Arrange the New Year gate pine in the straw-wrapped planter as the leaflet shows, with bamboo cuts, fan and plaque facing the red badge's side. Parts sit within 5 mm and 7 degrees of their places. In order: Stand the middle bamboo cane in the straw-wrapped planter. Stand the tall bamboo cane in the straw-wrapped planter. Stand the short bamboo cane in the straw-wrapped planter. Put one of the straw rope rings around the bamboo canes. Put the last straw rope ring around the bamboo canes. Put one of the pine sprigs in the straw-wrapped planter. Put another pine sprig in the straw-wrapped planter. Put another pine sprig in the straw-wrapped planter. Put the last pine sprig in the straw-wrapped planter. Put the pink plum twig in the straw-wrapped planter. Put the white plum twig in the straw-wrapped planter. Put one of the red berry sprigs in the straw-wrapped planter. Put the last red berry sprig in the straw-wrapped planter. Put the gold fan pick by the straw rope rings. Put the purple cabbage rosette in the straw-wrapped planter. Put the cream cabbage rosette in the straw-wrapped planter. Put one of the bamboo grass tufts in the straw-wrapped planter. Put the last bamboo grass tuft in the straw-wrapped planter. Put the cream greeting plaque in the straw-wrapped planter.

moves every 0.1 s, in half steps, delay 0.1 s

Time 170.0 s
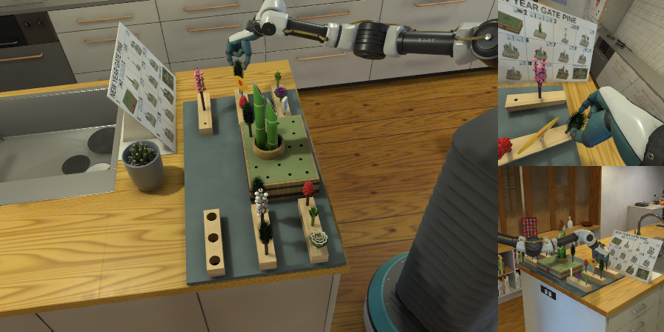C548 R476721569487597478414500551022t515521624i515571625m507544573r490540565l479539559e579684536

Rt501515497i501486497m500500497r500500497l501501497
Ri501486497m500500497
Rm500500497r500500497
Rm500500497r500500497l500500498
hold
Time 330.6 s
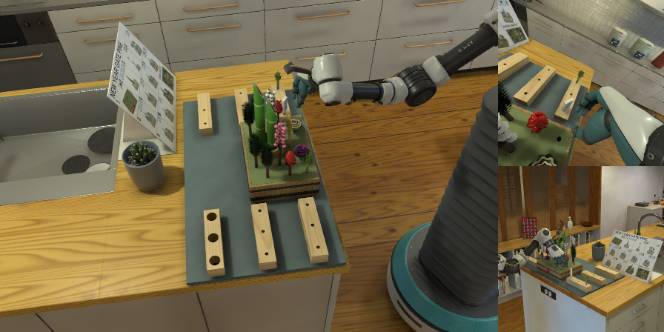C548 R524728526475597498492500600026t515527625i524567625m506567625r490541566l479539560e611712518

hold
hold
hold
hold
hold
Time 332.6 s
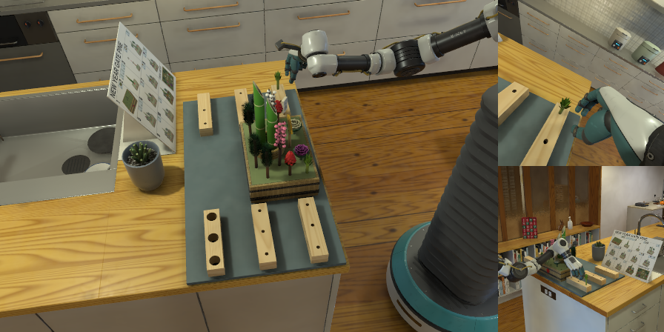C548 R520737570479598498490500600026t515527625i524567625m506567625r490541566l479539560e612710550

R483514515500496503500
R492506503
hold
hold
hold
R493504498
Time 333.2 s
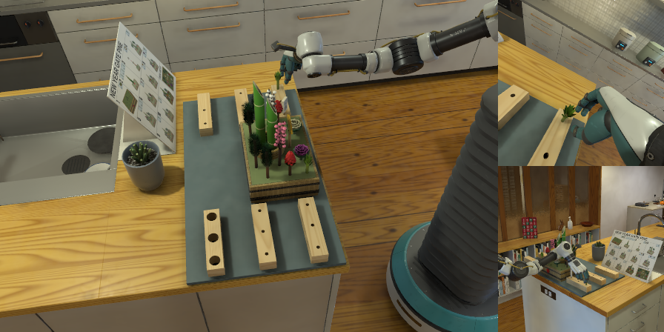C548 R517740573478597497488500599026t515527625i524567625m506567625r490541566l479539560e611709551

R482512496
R476516495
R479514495
R482512496
R486510498501500502500
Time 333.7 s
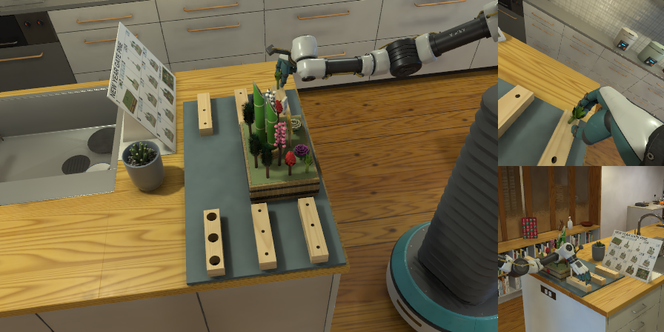C548 R512744573478598497488500599026t515527625i524567625m506567625r490541566l479539560e607706545

R494504499
hold
hold
Rt500506500i500496500m500495500
hold
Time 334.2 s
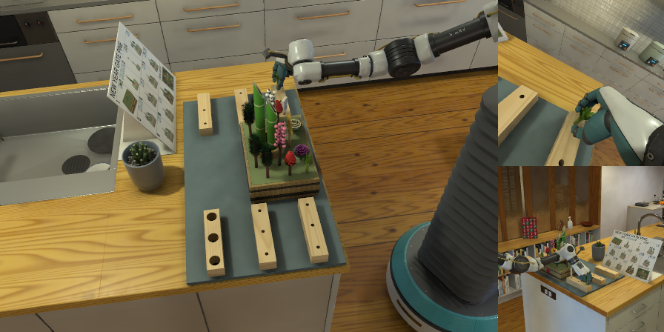C548 R510746573477597497488500599025t515527625i524567625m506567625r490541566l479539560e605704542

Rt500506500i500496500
Rt500505500i500495500m500495500
Rt500505500m500495500
Rt500505500i500495500m500495500
Rt500500499i500495500m500495500
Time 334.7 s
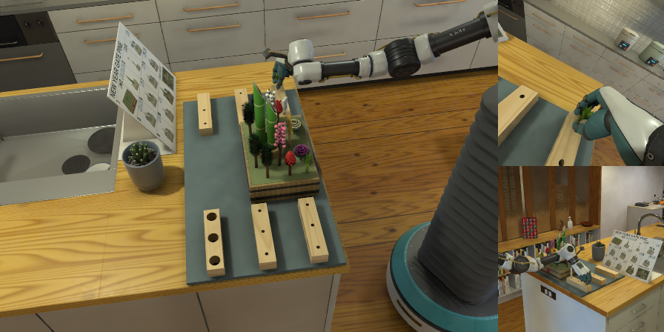C548 R510746573477597497488500599010t515534625i524560625m506559625r490541566l479539560e605704542

R503496500i500495500m500495500
Ri500495500m500495500
Ri500495500m500495500
Rt500502500i499499500m500500499
Rt500507499i499499499m500499499r500500498l500501498
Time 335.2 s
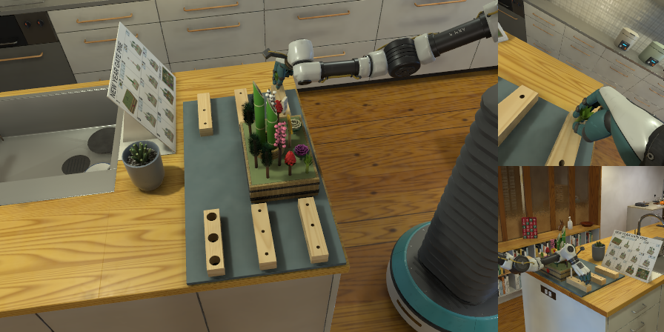C548 R510746573478597497488500599005t515533624i524553626m506552626r490541566l479539560e605704542

Rt501509497i499499498m500499498r500500497l501500497
Rt501509498i500497499m500496499
Rt500505499i500499500m500497499r500500497l501501497
Rr500500497l500500497
Rt500506498
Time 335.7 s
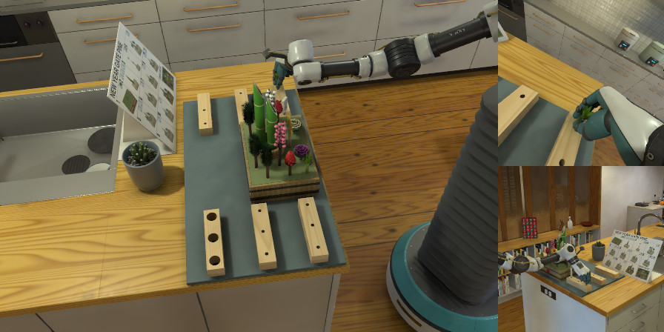C548 R510746572478597497488500599002t515535624i523552625m506553625r490541563l479540556e605704542

Rt500508497i500498499m500497498r500500497l500500498
Rl500501498
Rt500508498r500501497
R506494501i499499500l500501498
hold
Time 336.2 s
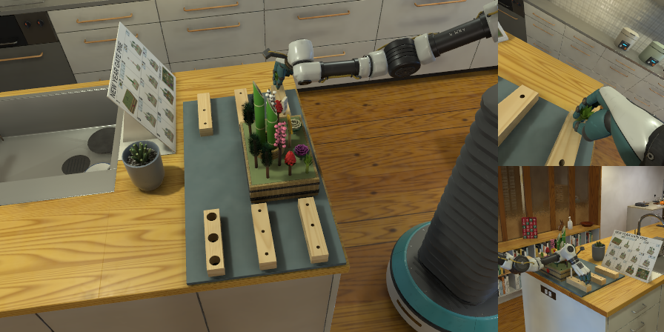C548 R510746573478597497488500599002t515535624i524551624m507553625r490541559l479540553e605704542

Rm499496499r499501498l500501499
hold
hold
R504468499
R504440499
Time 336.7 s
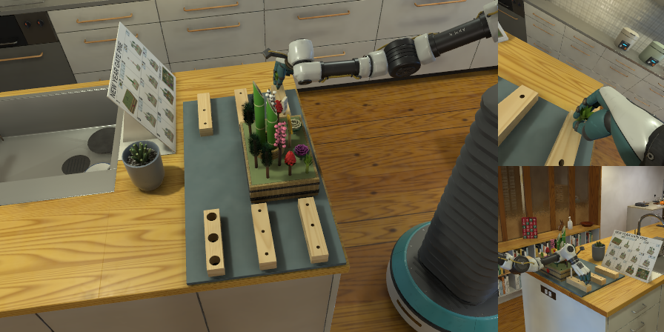C548 R510745573478597497488500599002t515535624i523552625m506552625r490542557l478541552e605704542

R504422499t500509497r500501499
R504430499t500510497i500498499
R504454499t500511497i500497499m500496498l500501499
R504480499t500511496m500495497
Rt500509497i500498499m500496497
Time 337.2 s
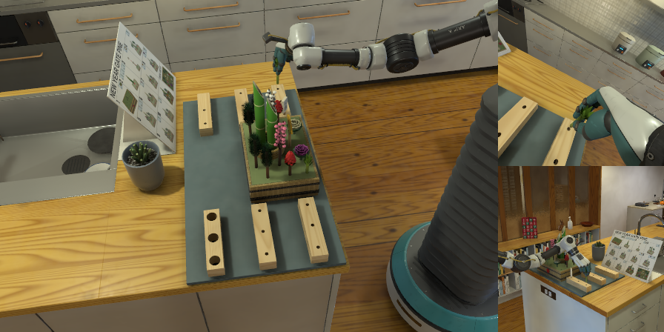C548 R510731573477597497488500599001t515536624i523552625m506553625r490543556l478542551e604701544

Rt499507498m500496498
Ri499499500
R509482481500496500500
R516456451500492500500
R522438422500484500500
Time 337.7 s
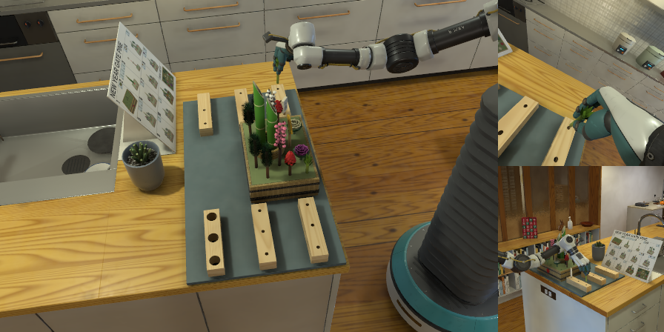C548 R510730571478597497486500599002t515536624i523553625m506553625r490543556l478542551e604701544

R524434408500480500500
R525438399500474500500t500509497i500497498m500495497
R524446398500472500500t500510496i500496498
R525460395499468498500m499494497
R524472391499466498500
